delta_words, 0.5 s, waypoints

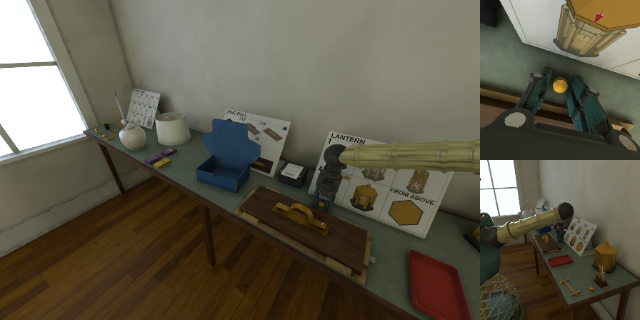R 351 565 572, 0 100 0, 82 0 -58, 39. Camera 1349, 0 52 85, 100 0 0

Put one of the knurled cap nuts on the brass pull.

R down 1 close 27
